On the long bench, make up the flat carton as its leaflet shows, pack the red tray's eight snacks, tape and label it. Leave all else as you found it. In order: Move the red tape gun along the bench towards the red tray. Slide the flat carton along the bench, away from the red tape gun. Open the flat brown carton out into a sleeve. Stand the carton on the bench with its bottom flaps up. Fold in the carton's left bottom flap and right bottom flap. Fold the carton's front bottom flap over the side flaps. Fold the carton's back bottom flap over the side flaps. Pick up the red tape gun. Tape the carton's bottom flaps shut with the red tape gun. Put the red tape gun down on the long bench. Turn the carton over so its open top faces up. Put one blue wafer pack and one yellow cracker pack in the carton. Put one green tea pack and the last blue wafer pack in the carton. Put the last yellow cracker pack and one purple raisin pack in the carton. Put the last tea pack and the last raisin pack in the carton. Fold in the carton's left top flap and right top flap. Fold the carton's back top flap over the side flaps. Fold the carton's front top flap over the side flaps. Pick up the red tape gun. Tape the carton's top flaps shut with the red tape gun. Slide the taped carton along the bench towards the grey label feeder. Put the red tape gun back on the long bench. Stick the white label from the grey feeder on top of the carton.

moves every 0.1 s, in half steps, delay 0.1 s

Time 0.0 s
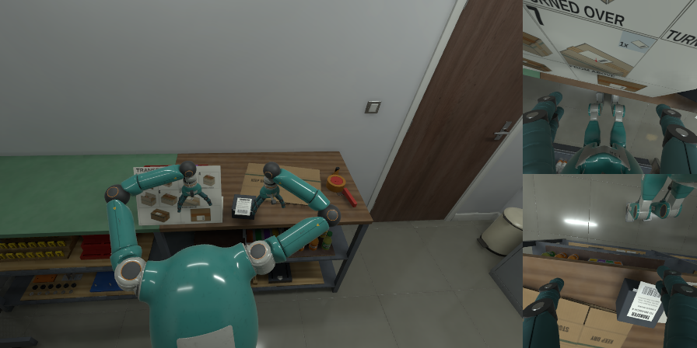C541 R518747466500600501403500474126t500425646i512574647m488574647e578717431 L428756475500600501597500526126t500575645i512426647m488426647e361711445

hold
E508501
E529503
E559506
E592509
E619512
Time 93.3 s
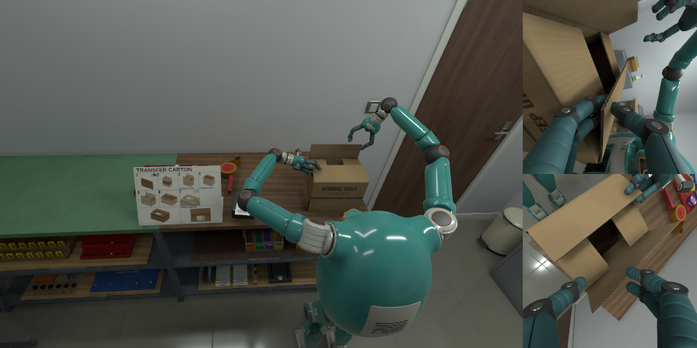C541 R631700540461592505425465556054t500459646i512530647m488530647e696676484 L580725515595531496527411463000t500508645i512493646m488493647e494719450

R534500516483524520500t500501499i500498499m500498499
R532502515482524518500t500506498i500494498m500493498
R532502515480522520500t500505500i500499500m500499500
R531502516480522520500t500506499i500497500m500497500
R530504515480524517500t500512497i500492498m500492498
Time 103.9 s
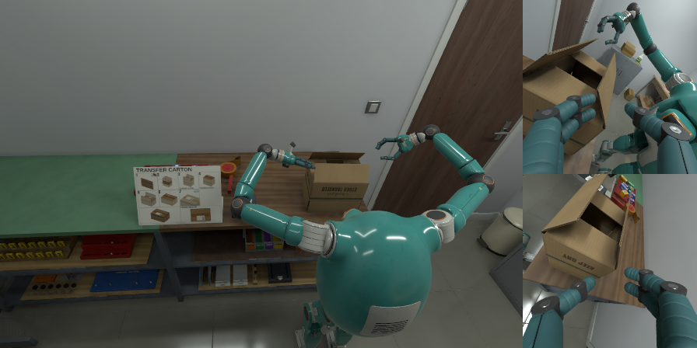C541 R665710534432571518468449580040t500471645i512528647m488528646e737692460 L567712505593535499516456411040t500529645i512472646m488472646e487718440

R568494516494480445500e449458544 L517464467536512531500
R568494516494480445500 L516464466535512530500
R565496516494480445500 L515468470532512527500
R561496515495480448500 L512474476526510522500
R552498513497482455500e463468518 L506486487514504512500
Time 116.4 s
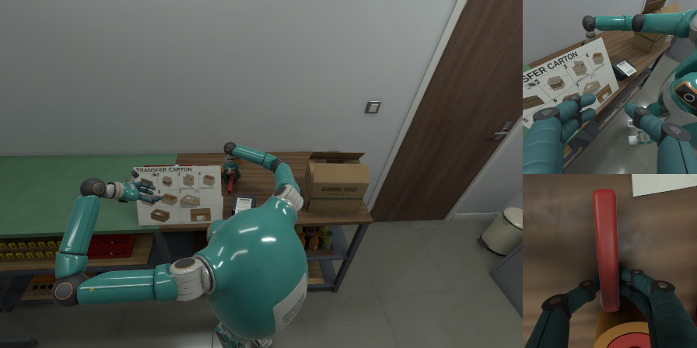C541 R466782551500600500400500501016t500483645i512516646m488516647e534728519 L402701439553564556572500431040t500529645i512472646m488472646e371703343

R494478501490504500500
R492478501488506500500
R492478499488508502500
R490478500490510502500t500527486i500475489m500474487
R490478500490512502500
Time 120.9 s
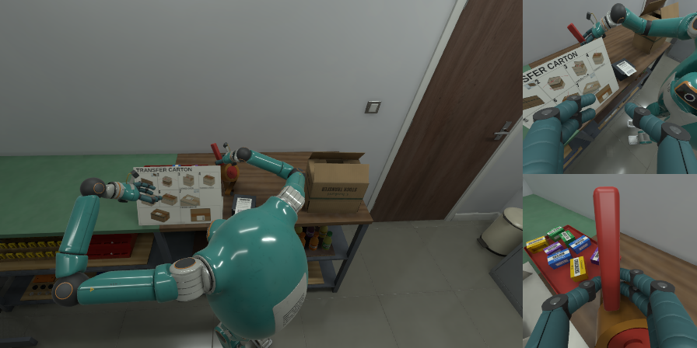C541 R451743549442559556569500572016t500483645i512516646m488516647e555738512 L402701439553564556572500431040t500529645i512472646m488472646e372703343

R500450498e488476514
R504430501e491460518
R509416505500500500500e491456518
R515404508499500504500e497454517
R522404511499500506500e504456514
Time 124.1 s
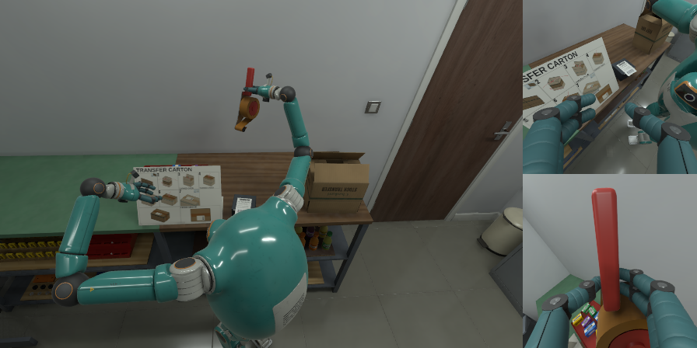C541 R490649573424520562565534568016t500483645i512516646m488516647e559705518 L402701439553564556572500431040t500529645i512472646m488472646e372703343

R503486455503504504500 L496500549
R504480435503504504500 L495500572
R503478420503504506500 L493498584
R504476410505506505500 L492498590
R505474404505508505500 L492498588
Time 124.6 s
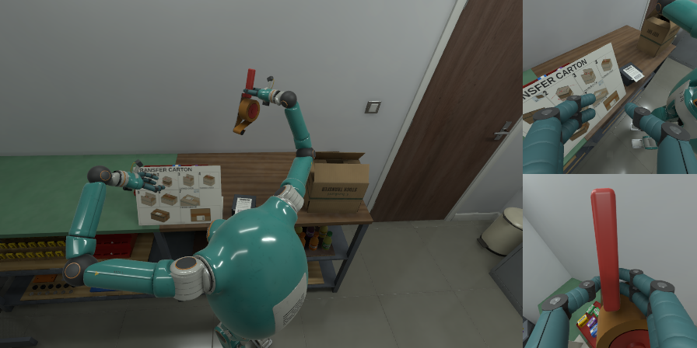C541 R490644557426515565566535567016t500483645i512516646m488516647e562705517 L401700456553564555572500431040t500529645i512472646m488472646e371703358

R505472406505506505500 L492498578
R504476414503504506500e519468491 L495498568
R503480429503504504500 L494500554
R502482437503504504500 L496500541
R502486449503504504500 L497500521
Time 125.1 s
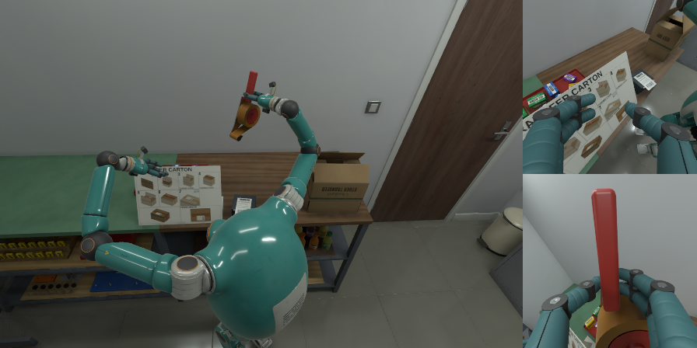C541 R492638534430509570568535564016t500483645i512516646m488516647e566697514 L399700475553564555572500431040t500529645i512472646m488472646e374701378

R500488462
R501492480
hold
hold
hold
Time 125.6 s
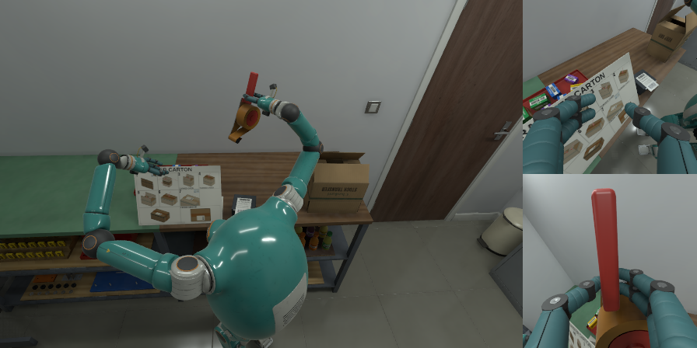C541 R492636527430507571569536563016t500483645i512516646m488516647e568692513 L399700477553564555572500431040t500529645i512472646m488472646e375700380

L500498500
hold
B498498497
B493493487
B486486472
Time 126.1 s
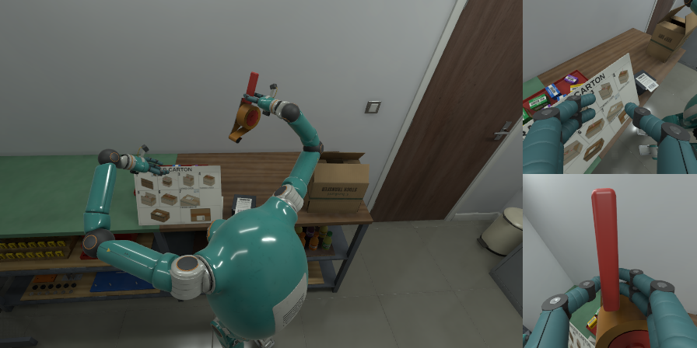C541 R493636527431507572569535563016t500483645i512516646m488516647e569692512 L400700478553564555572500431040t500529645i512472646m488472646e375700381

B479480459
B473474449
B469471442
B467470438
B468471440
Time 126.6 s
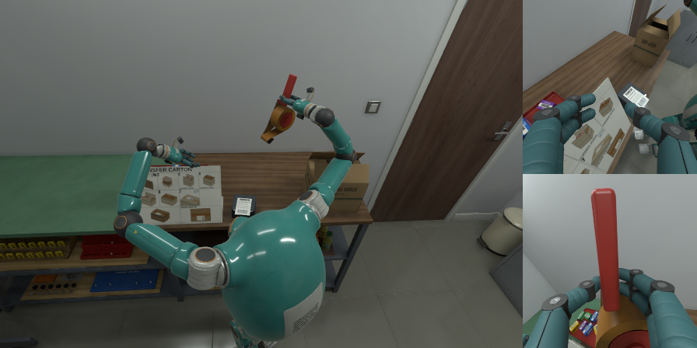C541 R537636525445507583579536549016t500483645i512515646m488516647e604692499 L436700494562564544558500419040t500529645i512472646m488472646e392700400

B471473445
R497498497 B476477453
B481482464
B488489477
B495495490
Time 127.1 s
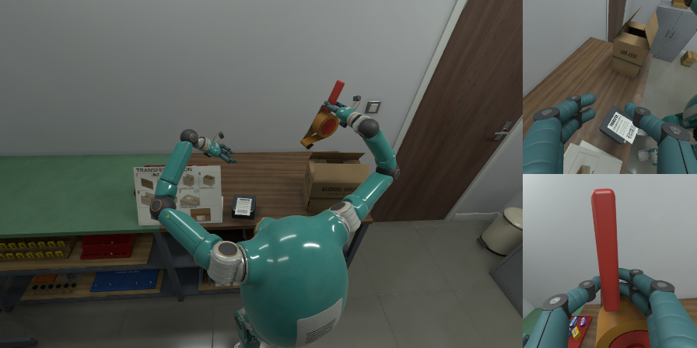C541 R580636515461507592587536534016t500483645i512515646m488516647e644692475 L475700502569565532542500409040t500529645i512472646m488472646e416700420

B499496494
B499492488
B498485479
B496478470
B494473463
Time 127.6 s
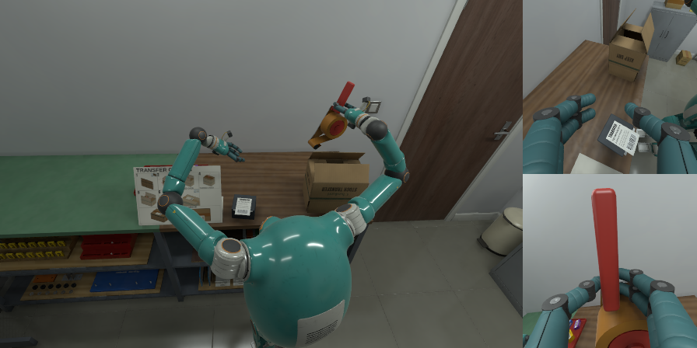C541 R591636513466507594589535529016t500483645i512516646m488516647e653692469 L485700506571564529537500407040t500529645i512472646m488472646e422700426

Rt500526488i500475488m500473485 B492470458
B492468454
B492467453
B492467453
B492468455
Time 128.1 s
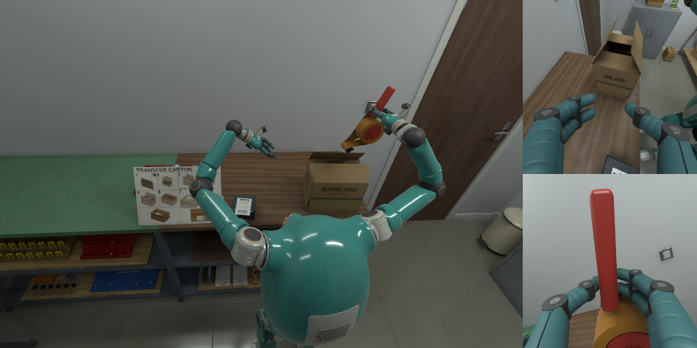C541 R630636505483507598592536514016t500482646i512514646m488515646e682692452 L525700516575564516521500402040t500529645i512472646m488472646e447700447

B493471458
B494475464
Rt500528486m500475487 B496479471
B497485478
B498491487
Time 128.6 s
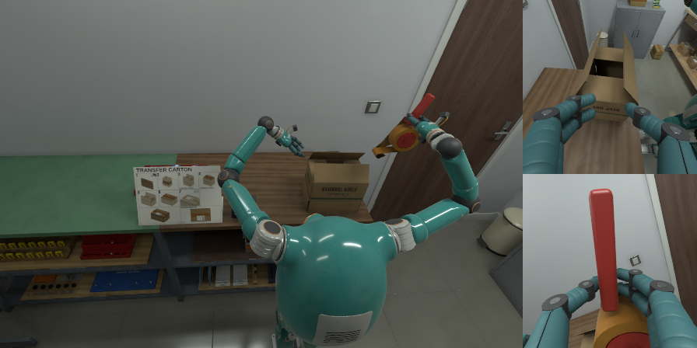C541 R660636493496507600593536501016t500482646i512514646m488515646e705692432 L558700518576564505507500400040t500529645i512472646m488472646e473700462

hold
hold
hold
hold
hold
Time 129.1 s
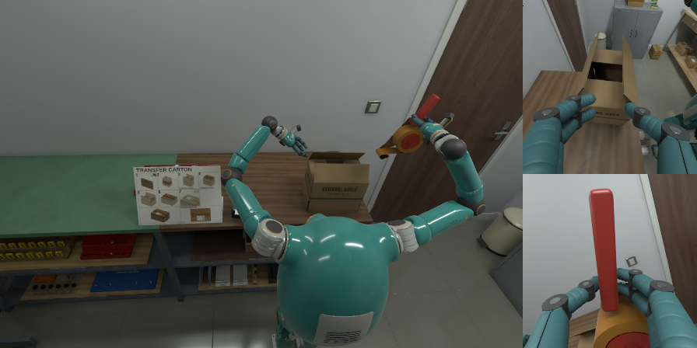C541 R662636492498507600593536499016t500482646i512514646m488515646e708692428 L560700518577564504506500400040t500529645i512472646m488472646e477700464

hold
hold
hold
R509512512
R520528523
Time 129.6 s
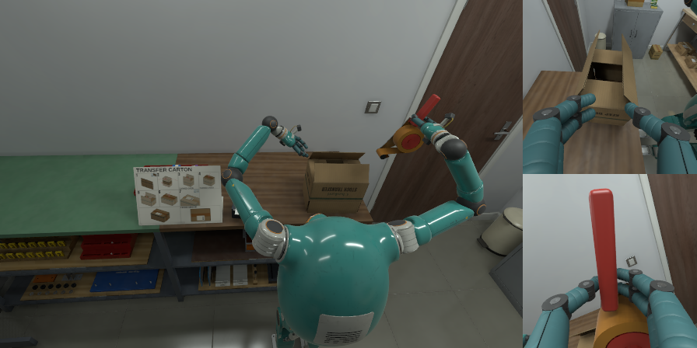C541 R663636492498507600593536499016t500482646i512514646m488515646e708692428 L560700518576564504506500400040t500529645i512472646m488472646e477700464

R529542535
R534548541
R537556547
R540560549
R542564550
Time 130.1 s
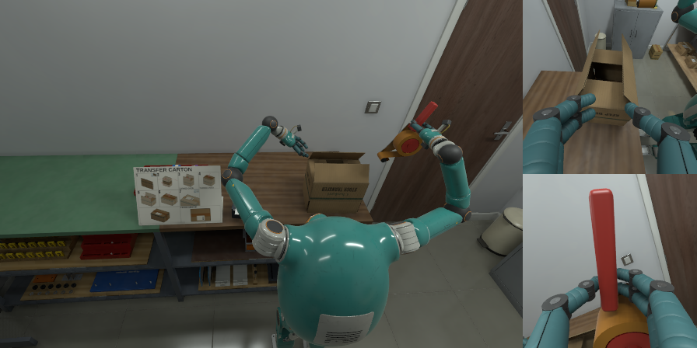C541 R672650503498507600593536500016t500482646i512514646m488515646e707709434 L560700518576564504506500400040t500529645i512472646m488472646e477700464

R542562550502502501500
R542562550
R542562550
R539558548e490554487
R535550543
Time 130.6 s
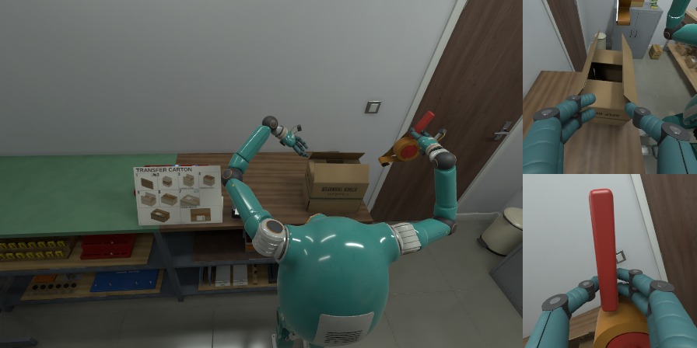C541 R683668517498507600593536499016t500482646i512514646m488515646e704730434 L560700518576564504506500400040t500529645i512472646m488472646e477700464

R529542535
R524536528501500498500
R519530525
R515522519
R507512511
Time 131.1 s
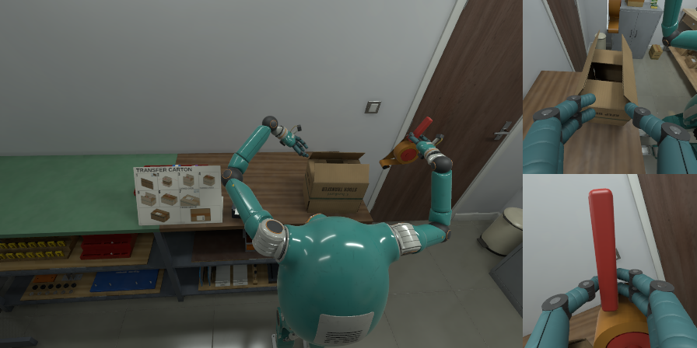C541 R691679526498506600594535500016t500482646i512514646m488515646e701740432 L560700518576564504506500400040t500529645i512472646m488472646e477700464

R503502502
hold
hold
R498498499
hold
hold
R498498499
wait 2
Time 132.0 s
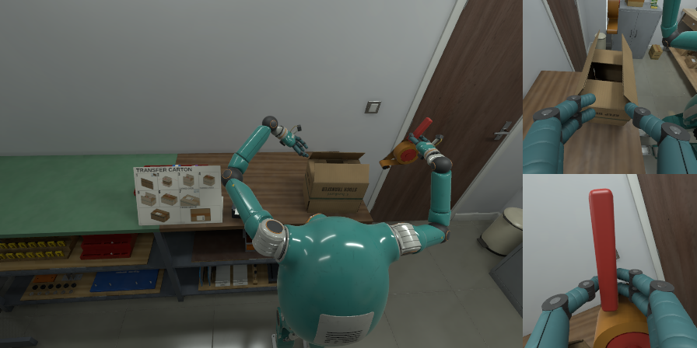C541 R691680527498506600594535499016t500482646i512514646m488515646e700741431 L560700518576564504506500400040t500529645i512472646m488472646e477700464

R514514498500500513500t500528485i500477489m500476488 Lt500504500i500495500m500495500
R528532496498502526500 Lt500513500i500487500m500487500
R535546497498502532500 Lt500521500i500479500m500479500
R539546495499502534500 Lt500521500i500479500m500479500
R539548495499502537500
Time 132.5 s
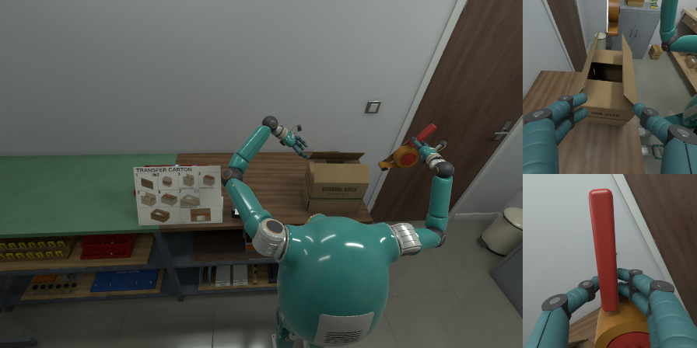C541 R697688526498507600585552498016t500482646i512515646m488515646e698747430 L560700518576564504506500400071t500545646i512457647m488457647e477700464

R539546495499502537500 L501500498
R539550495497502536500 L512504501i500497500m500497500
R536554495497502536500 L525510504503502500500
R526562495497502536500e475538483 L534516506504502501500
R517570498497502536500e469542481 L541520506504502501500
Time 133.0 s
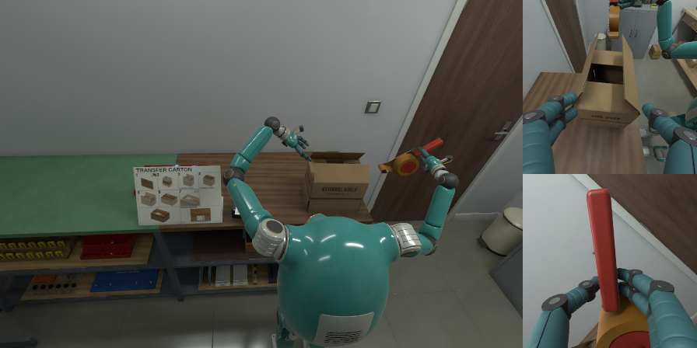C541 R708702525497508600562578496016t500483645i512515646m488516646e692757427 L564701519577564505505501400091t500555645i512446647m488446647e478701465

R502580497499502534500e457550480 L548522507504502501500
R490586497500502533500e449554478 L552526508506502499500
R481584498500502530500 L552534508
R480574500499500524500 L548542507504502501500
R483562499500500520500 L538550504
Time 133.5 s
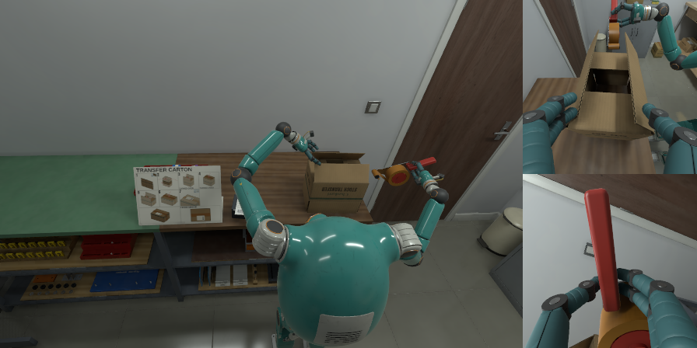C541 R706725525496507600537593495016t500483645i512515646m488516647e680771421 L578709521576564506503505400092t500555645i512446647m488445647e486704468

R486552499499500517500 L526552502503500500500
R488540499499498514500 L517552501
R492530501499498512500 L510552500
R497514500 L504550501m500504501
L503548500m500505501
